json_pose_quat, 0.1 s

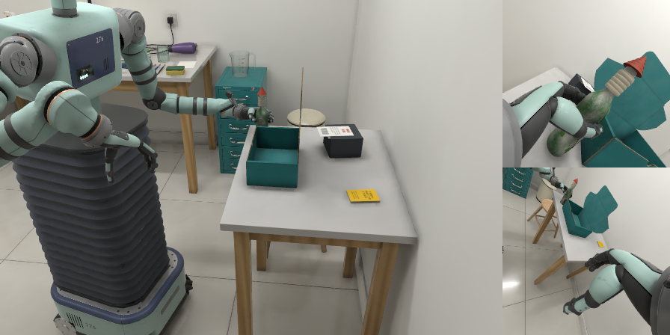R 423 -315 980, 0 0 -100, 59 81 0, 73, tips 13 -3 104, 18 83 105, 4 82 105. L 486 362 827, 55 -83 0, -83 -55 0, 40, tips 13 -13 104, 18 -67 105, 4 -65 105. Base. Camera 923 -905 1420, -31 80 -51, 94 35 -1
{"right": {"position": [0.423, -0.315, 0.980], "rotation": [0.001, 0.311, 0.950, -0.001], "gripper": 0.073, "thumb": [0.013, -0.003, 0.104], "index": [0.018, 0.083, 0.105], "middle": [0.004, 0.082, 0.105]}, "left": {"position": [0.486, 0.362, 0.827], "rotation": [0.335, 0.623, -0.334, 0.623], "gripper": 0.040, "thumb": [0.013, -0.013, 0.104], "index": [0.018, -0.067, 0.105], "middle": [0.004, -0.065, 0.105]}, "base": [0.000, 0.000, 0.000]}

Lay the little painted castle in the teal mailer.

{"right": {"thumb": [0.013, -0.004, 0.104]}, "left": {"gripper": 0.038, "thumb": [0.012, -0.013, 0.104], "index": [0.018, -0.066, 0.105], "middle": [0.004, -0.064, 0.105]}}
